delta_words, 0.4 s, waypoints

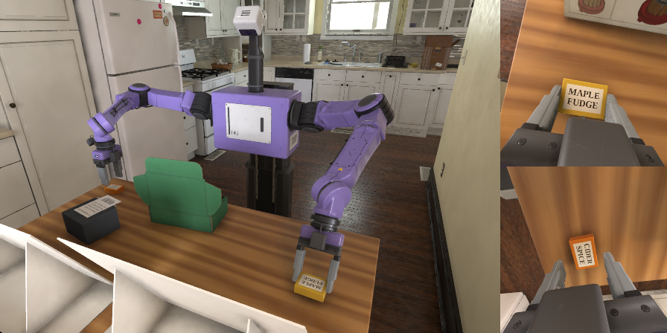R -534 525 1083, 0 100 0, -35 -1 -93, 61. L 138 545 560, -24 83 -49, -89 0 45, 68. Base. Camera 582, -1 41 91, 100 1 0

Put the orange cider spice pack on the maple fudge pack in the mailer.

R right 0 L left 74 up 23 away 140 ccw 3 close 2 B500500500
